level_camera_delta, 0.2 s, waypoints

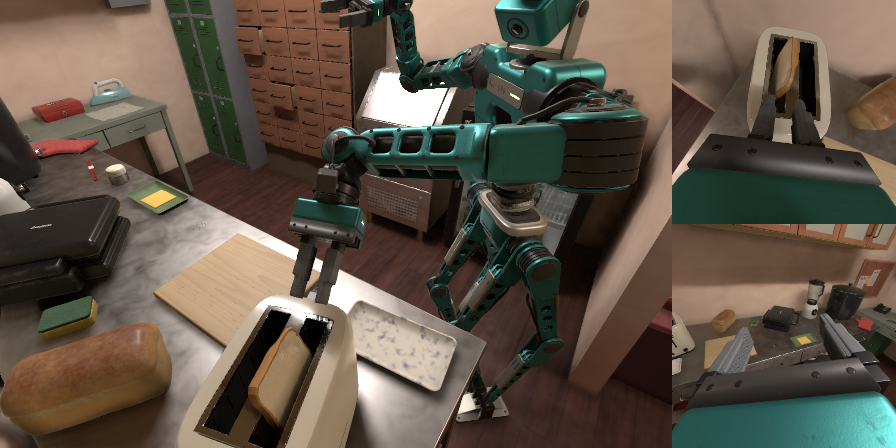R -11 99 1070, -89 7 -45, -45 -26 85, 94. L -56 353 327, -28 62 -73, -93 0 36, 26. Camera 589, -4 59 80, 100 6 0

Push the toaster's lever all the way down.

R500500500 L503515561490509505474
